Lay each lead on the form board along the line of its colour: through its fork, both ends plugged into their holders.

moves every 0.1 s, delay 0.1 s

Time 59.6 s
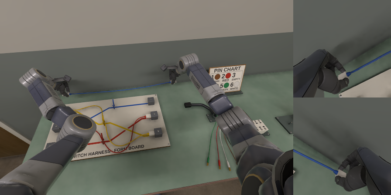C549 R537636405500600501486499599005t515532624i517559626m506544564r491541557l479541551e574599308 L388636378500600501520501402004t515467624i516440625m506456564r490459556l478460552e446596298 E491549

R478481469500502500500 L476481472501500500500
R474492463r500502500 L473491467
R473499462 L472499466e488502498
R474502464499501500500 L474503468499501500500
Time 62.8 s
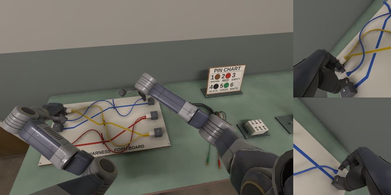C549 R494640374516599505475499597005t518532624i517559626m506545562r490543556l478542551e560607306 L399640337484599506501506400005t516467624i516440625m507455563r490457556l478459551e462620273 E491549

R493519498 L510520493
R498521499500499500500 L503521498500501500500e501505488
R500517500 L501517500
R501509499 L501509499
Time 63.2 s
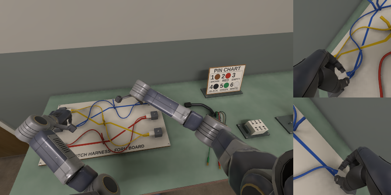C549 R491648374518598507472499596005t518532624i517559626m506545562r490543556l478542551e557608306 L403648334482598506499506400005t516467624i516440625m507455563r490457556l478459551e465625261 E491549

Rt501518494
hold
hold
R503499500500498500500 L498500501497500501500
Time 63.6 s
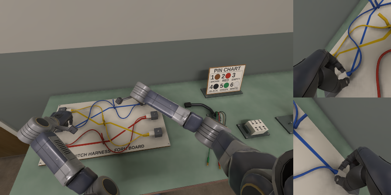C549 R491649374518598507472498596005t517532624i517559626m506545562r490543556l478542551e557609305 L403649334482598506499506400005t516467624i516440625m507455563r490457556l478459551e465626260 E491549

R505499500500497499500 L496499501495500502500
R505500500501498500500 L495499499496500502500
R504500499 L495499499
R504499499500500500500 L497499498
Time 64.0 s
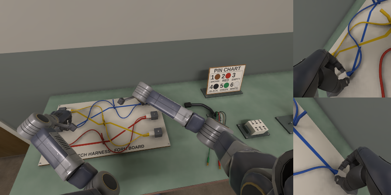C549 R493650374518598508469498595005t517532624i517559626m506545562r490543556l478542551e559609304 L401649334480598501499501400005t517467624i516440625m507455563r490457556l478459551e464624263 E491549

R503499499 L498500498
R502500498e502497502 L499501497
R503502497 L499502496
R502502496 L499502495
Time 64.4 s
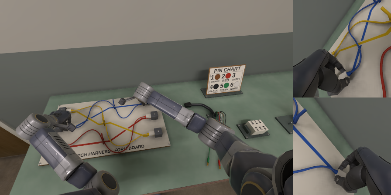C549 R494650374518598508469498595005t517532624i517559626m506545562r490543556l478542551e560609304 L401650334480598501498501400005t517467624i516440625m507455563r490457556l478459551e464625263 E491549

R502502496 L499502495
R503503496 L499502495
R503502497 L498502496500499500500
R505499500499502503500 L496499498500497497500t501485495i502518494
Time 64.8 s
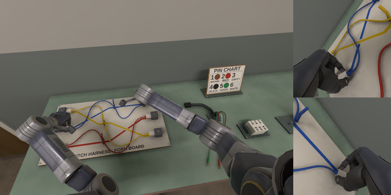C549 R494651373518598508469498595005t516533624i517560626m506545562r490543556l478542551e561610303 L401651332480598501498501400004t516466624i516439626m507455563r490457556l478459551e464625261 E491549

R506496503498505507500t504517495 L493496500500495493500
R507495505497507509500 L492495501500493491500
R507495505498508508500 L493495501501492492500
L494497500501494495500
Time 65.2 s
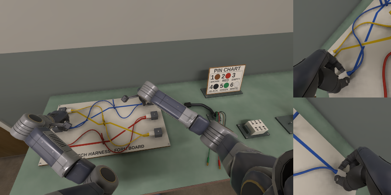C549 R495649374508600504476498597005t518532624i517560626m506545562r490543556l478542551e562611302 L400649333491600500506501400004t518466624i516439626m507455563r490457556l478459551e463623267 E491549

R504499501500502501500
R504499500
Lt498485495i503518493
R504499500500501500500t501521492i502477490m500500501l500500501 Lt498481493i504522491
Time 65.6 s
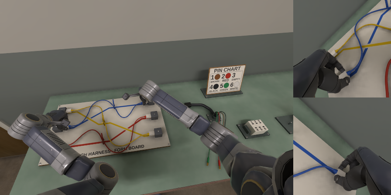C549 R495649374505600503479498598005t518532624i517560626m506545562r490543556l478542551e562611301 L399649334494600501509501400004t518466624i515439626m507455563r490457556l478459551e463622269 E491549

R505499500500503502500t502532485i505466482 L496499497500497499500t500469486i507533483m500500501r500500501l500500501
R505499500499505503500t503538481i503461477 L494499496500495497500t501464481i508537478
R508500500500504502500t502539480i500462476 L490500495t502463481i508538478
R514502500500502500500i506461477 L486502493t501464481r500500499l501500500
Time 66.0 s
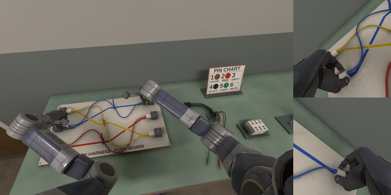C549 R496649374502600502482498598004t517533624i518559626m506545563r490543556l478542551e562612301 L399649334497600501512501401003t518465624i516440625m507455563r490457557l478459552e463621270 E491549

R518503498t505537481i507462478l501500500 L484503490m500500499
R519503497t502536481i507460477m500500499 L482503488t501464481e494498507
R516503498 L483503489e496498506
L487502491499497501500
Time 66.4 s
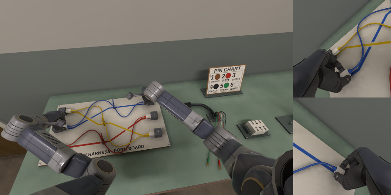C549 R498649373500600503481497598001t523538623i517564626m506545563r490543556l478542551e565614298 L396649333498600502511502401002t524464623i516439626m507455562r490457556l478459551e461620272 E491549

hold
hold
R509502500 L492502494
R505501501 L496501496
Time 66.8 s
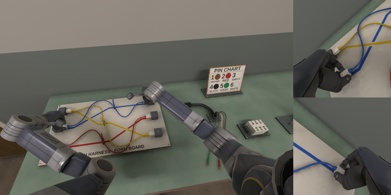C549 R498649373500600503481497598001t523538622i517564626m506545562r490543556l478542551e565614298 L396649333499600502512502401002t524464623i516438626m507455562r490457556l478459551e461620272 E491549

R502500502 L499500497
R500499502 L502499498
R499499501 L503499499
R499498500 L503499499
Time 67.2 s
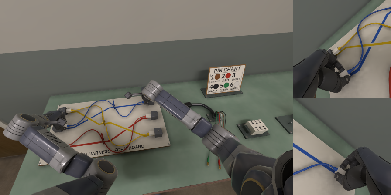C549 R498649374502600502483498599002t520537623i515563626m506545562r490543556l478542551e563613299 L397649333497600501513501401002t521463623i515438626m507455562r490457556l478459551e463621272 E491549

R499498500t502534482r500500499 L503499499
hold
hold
R500499500t501518493i504477492 L501499499t500481493i504522492
R501499500t500501500i500501500r500500501 L500499499t501500500i500501500
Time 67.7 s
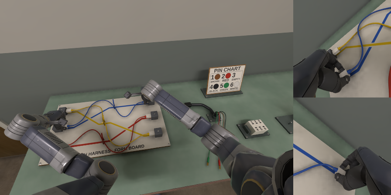C549 R497649374502600502484498599002t519537623i515563626m507545562r490543556l478542551e563613300 L397649333497600501514501401002t520464623i515438626m507455562r490457556l478459551e463621271 E491549

R501499500t500499500i500502500 Lt500501500i500499500
R501498500t499499499i499503499 L501498499t500502500i500498500
R500495501t499498499i499503499 L501495500t499503499i500497499
R500491501t498493500i500507500m500500502r500499501l500499501 L501491500t498509500i500494499m500500502r500501502l500501502
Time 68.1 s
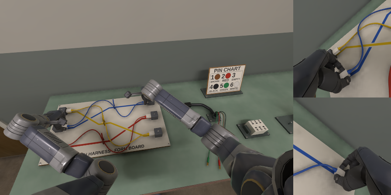C549 R498648375502600502484498599008t519532623i515566626m507545562r490543557l478542551e563612300 L397648333497600500514501401007t521467624i515434626m507455562r490457556l478459551e463620272 E491549

R500485499t497486500i500509500m500499507r500498503l500498504e502493507 L500485500t497513500i500490499m500501507r500503503l500501504
R501478496t496487501m500500507r500499503l500499503 L500479500t496511501i500493500m500502508r500502506l500501503
R502470489t497493501m500500506r500497504l501499506 L500470499m500501507r500501504l501501505
R503464482499501501500m500500505r500497504 L500463499500499499500t497502500m500500505e497484522
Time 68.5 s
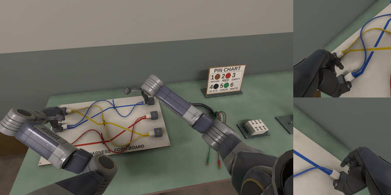C549 R498639373502600502484498599025t516519624i515575626m506544570r490541561l478540556e564610302 L397639333497600501514501401023t517480624i515426625m507457571r490460561l478460556e462618276 E491549

R504463478498501501500m500499504r500498503 L500463499499499498500r500500502l501501504e496482524
R504467477498500501500i500499500r500500502l500500502 L500467499499499498500r500500502l500500502e495483521
R502476482499500501500 L500476499m500500501r500500502
R501484488m500500501r500501501 L500484499500500499500r500500502
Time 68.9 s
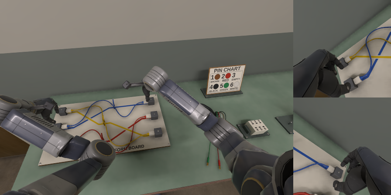C549 R499626365500600501484499599025t515519625i515574626m507543573r490539564l479539559e565608303 L397626333499600500516500401024t515480624i515425625m507457573r490460564l479461559e460612284 E491549

R501492493499500500500r500501501 L500492499r500500502
Rr500501501
Rr500500501
Rr500500501
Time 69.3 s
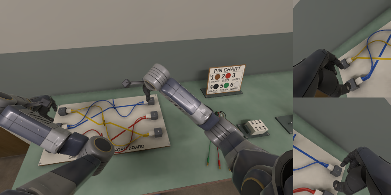C549 R499623363500600500484500599024t515519625i515574626m507543574r490540565l479539560e566608304 L397623333500600500516500401024t515480624i515425625m507457574r490460566l479461559e459610286 E491549

hold
hold
hold
hold
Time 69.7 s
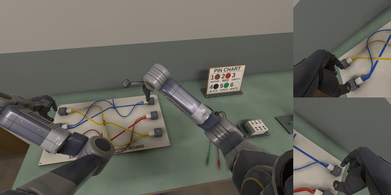C549 R499623363500600500484500599024t515519625i515574626m507543574r490540566l479539560e565608304 L397623333500600500516500401024t515480624i515425625m507457574r490460566l479461559e459610286 E491549

hold
hold
hold
hold
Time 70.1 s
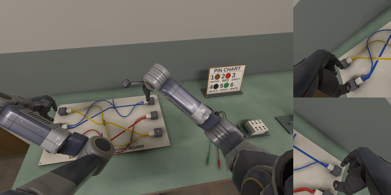C549 R499623363500600500484500599024t515519625i515574626m507543574r490540566l479539560e565608304 L397623333500600500516500401024t515480624i515425625m507457574r490460566l479461559e459610286 E491549

done
